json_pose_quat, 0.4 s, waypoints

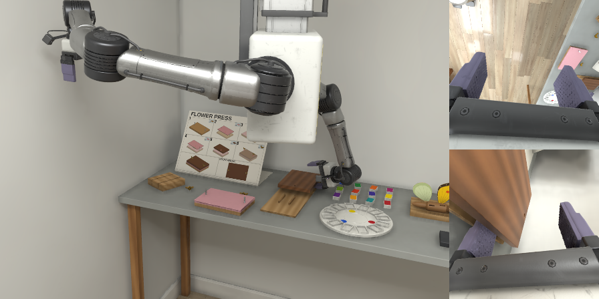R -151 -608 66, 75 -60 -28, 28 -9 95, 88. L 595 -18 560, 4 -6 -100, -27 -96 5, 94. Base. Camera -1 1304 774, 12 -95 -30, -99 -13 1
{"right": {"position": [-0.151, -0.608, 0.066], "rotation": [0.554, 0.700, 0.386, 0.232], "gripper": 0.088}, "left": {"position": [0.595, -0.018, 0.560], "rotation": [0.029, 0.990, -0.138, 0.022], "gripper": 0.094}, "base": [0.000, 0.000, 0.000]}

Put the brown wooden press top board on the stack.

{"right": {"rotation": [0.558, 0.700, 0.379, 0.233], "gripper": 0.048}, "left": {"position": [0.595, -0.018, 0.559]}, "base": [-0.001, 0.000, 0.000]}
